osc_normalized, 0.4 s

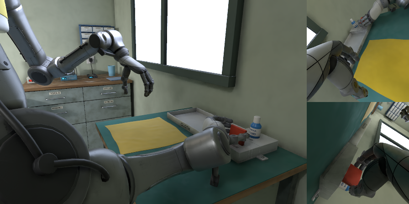R 692 -201 65, 99 -1 -14, 1 100 -2, 51, tips 13 14 134, 25 81 136, 6 81 135, -11 76 131. L 505 143 139, 0 0 -100, -73 69 0, 77, tips 11 -5 134, 25 -97 135, 6 -98 135, -11 -98 131. Base. Camera 226 -582 320, 43 86 -28, 90 -44 0

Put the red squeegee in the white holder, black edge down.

[0.002, 0.005, 0.002, 0.000, 0.000, 0.000, -0.13, 0.004, -0.107, 0.008, 0.001, 0.077, 0.007, -0.003, 0.054, 0.008, 0.000, 0.029, 0.000, 0.000, 0.000, 0.000, 0.000, 0.000, 0.000, -0.48, 0.000, 0.000, 0.000, 0.000, 0.000, 0.000, 0.000, 0.000, 0.000, 0.000, 0.000, 0.000, 0.000, 0.000, 0.000]
